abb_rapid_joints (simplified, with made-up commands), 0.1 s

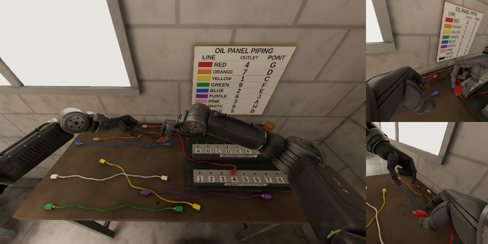R joints 68 25 -72 106 57 -60 61, 493 80 161, -19 41 -89, 90 44 1, 5, tips 14 27 104, 14 51 106, 5 38 53, -9 36 47, -19 35 43. L joints 41 64 -38 112 90 -51 38, 504 183 187, -14 -67 -73, -98 18 2, 17, tips 12 -18 104, 13 -60 106, 5 -37 63, -8 -34 55, -18 -33 50. Torso joints 745. Base. Head 0 42. Camera 138 1 572, 74 0 -67, 0 -100 0
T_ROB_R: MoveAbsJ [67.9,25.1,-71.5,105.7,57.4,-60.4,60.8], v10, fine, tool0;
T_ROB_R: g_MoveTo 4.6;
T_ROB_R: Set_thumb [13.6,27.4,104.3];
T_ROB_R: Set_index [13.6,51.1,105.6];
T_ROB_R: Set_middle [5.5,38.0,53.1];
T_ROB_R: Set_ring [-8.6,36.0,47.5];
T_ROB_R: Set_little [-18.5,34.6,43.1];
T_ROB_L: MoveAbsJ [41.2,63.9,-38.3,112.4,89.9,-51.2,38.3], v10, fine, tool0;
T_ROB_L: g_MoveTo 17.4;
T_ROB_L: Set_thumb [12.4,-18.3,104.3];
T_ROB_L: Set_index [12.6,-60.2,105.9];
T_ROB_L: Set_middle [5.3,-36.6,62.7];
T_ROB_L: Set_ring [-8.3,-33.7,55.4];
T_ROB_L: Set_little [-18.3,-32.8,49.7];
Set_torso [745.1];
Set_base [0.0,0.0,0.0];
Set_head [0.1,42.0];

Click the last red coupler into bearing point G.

T_ROB_R: MoveAbsJ [71.7,34.8,-70.3,110.0,72.0,-61.2,42.4], v400, fine, tool0;
T_ROB_R: g_MoveTo 0.0;
T_ROB_R: Set_thumb [14.5,36.7,101.4];
T_ROB_R: Set_index [14.9,41.9,102.6];
T_ROB_R: Set_ring [-8.8,36.2,47.3];
T_ROB_R: Set_little [-17.8,34.8,43.6];
T_ROB_L: MoveAbsJ [40.3,63.0,-39.1,112.9,87.8,-49.9,39.7], v150, fine, tool0;
T_ROB_L: Set_thumb [12.5,-18.8,104.1];
T_ROB_L: Set_index [12.4,-60.2,106.0];
T_ROB_L: Set_middle [5.3,-36.8,62.5];
T_ROB_L: Set_ring [-8.3,-33.6,55.4];
T_ROB_L: Set_little [-18.1,-33.3,49.3];
Set_torso [744.2];
